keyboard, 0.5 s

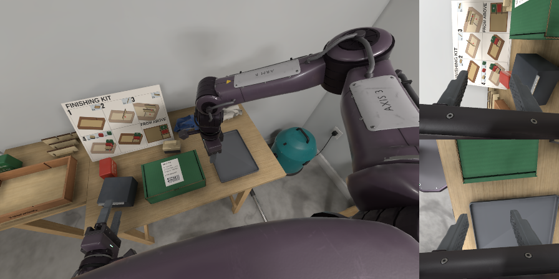R 1 568 344, -1 100 0, -32 0 95, 60. L -300 560 130, -15 26 95, 4 96 -26, 60. Camera 1568, 0 81 58, 100 0 0

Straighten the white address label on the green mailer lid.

esc
